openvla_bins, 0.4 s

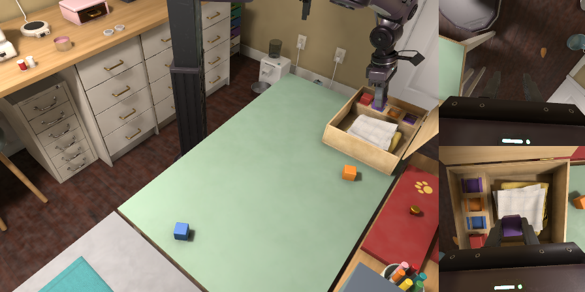R 509 -145 987, 22 79 57, -62 56 -54, 33. L 370 -563 1340, 7 71 70, 41 -66 63, 41. Base. Camera 759, -1 -70 -72

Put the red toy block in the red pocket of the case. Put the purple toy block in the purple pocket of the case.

165 127 135 128 129 130 1 128 128 128 128 128 128 95 128 128 128
